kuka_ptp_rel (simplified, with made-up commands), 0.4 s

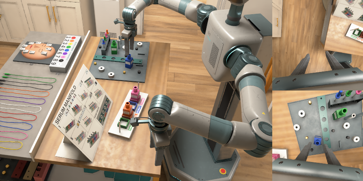R joints 81 65 -80 120 -92 93 -89, 503 -357 142, 0 1 -100, -59 -81 -1, 56. L joints 104 70 -89 95 -84 104 -154, 554 519 278, 0 0 -100, 0 -100 0, 71. Torso joints 756. Base. Camera 754 1086 1181, -15 -71 -69, -98 19 2

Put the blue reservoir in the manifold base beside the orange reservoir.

R: PTP_REL {A1 -2.48, A2 -0.29, A3 -1.10, A4 -0.42, A5 -2.77, A6 -2.17, A7 -0.15}
